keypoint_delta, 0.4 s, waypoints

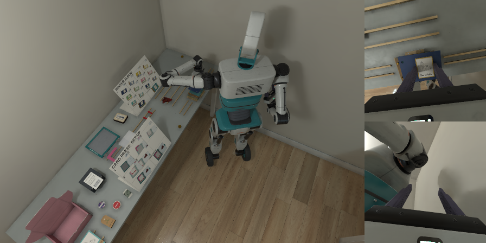R 573 1237 1106, -23 -89 39, 71 12 70, 90. L 52 1411 1259, 1 100 -1, 53 1 85, 55. Base. Camera 1487, -5 85 53, 100 6 0

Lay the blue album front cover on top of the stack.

R501500499499500499499500499 L506505501492500493507500507 B500500500
